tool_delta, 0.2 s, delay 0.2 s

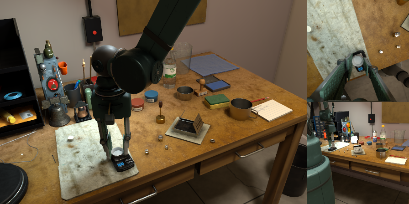R -126 586 679, 0 100 0, 100 0 3, 39. Camera 1426, -1 52 85, 100 1 0

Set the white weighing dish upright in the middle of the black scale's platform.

R500500504500500500510
